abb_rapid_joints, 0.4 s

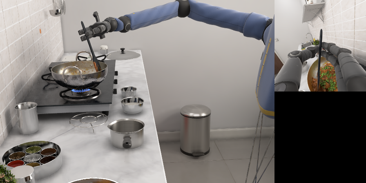R joints 104 23 -108 78 16 27 -146, 973 219 362, 14 99 -1, 94 -14 -31, 0, tips 0 -13 176, 15 10 177, -15 10 178. Torso joints 528. Base. Camera 363 1850 658, 21 -92 -32, -98 -21 -4
MoveAbsJ [104.4,23.3,-107.8,78.2,16.1,26.8,-145.6], vmax, fine, tool0;
g_MoveTo 0.4;
Set_thumb [0.0,-12.7,175.8];
Set_index [15.2,10.2,177.2];
Set_middle [-15.2,10.3,178.1];
Set_torso [528.3];
Set_base [0.0,0.0,0.0];

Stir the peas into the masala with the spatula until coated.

MoveAbsJ [101.2,20.7,-107.4,71.0,17.5,31.2,-146.0], vmax, fine, tool0;
g_MoveTo 0.0;
Set_thumb [0.0,15.5,160.6];
Set_index [15.2,-10.8,166.9];
Set_middle [-15.2,-16.0,165.1];
